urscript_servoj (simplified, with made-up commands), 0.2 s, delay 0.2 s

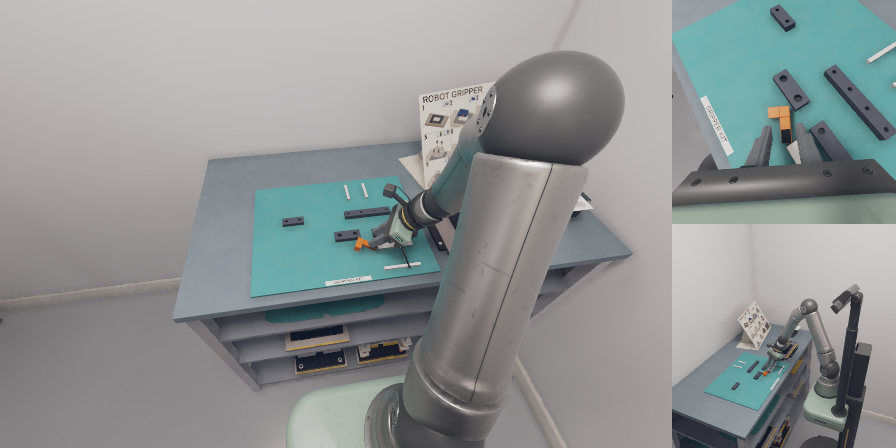R joints 23 23 0 127 58 43 -133, 467 -39 60, 27 51 -82, 88 -48 0, 31. Torso joints 531. Base. Head -9 49. Camera 10 138 660, 65 -10 -75, -15 -99 0
servoj([0.3971, 0.4043, 0.0026, 2.2167, 1.0142, 0.7422, -2.3152])
rq_move(184)
set_torso([0.531])
set_base([0.000, 0.000, 0.0000])
set_head([-0.1520, 0.8501])

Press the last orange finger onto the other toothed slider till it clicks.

servoj([0.3984, 0.4096, 0.0048, 2.2178, 1.0188, 0.7351, -2.3214])
set_head([-0.1541, 0.8491])
